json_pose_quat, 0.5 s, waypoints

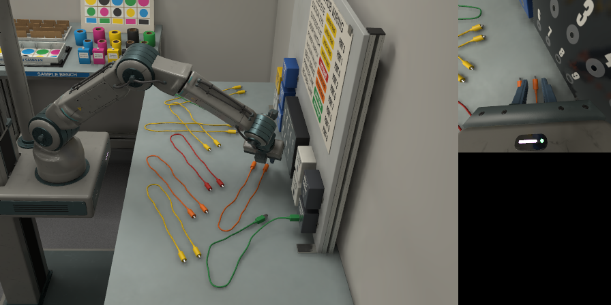R 692 -27 50, 20 54 -82, 94 -35 0, 28. Base. Camera 495 -1257 968, 5 81 -59, 100 -3 4
{"arm": {"position": [0.692, -0.027, 0.050], "rotation": [0.172, -0.783, -0.545, -0.246], "gripper": 0.028}, "base": [0.000, 0.000, 0.000]}

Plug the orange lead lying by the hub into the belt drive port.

{"arm": {"position": [0.692, -0.027, 0.018], "rotation": [0.172, -0.784, -0.543, -0.246]}}
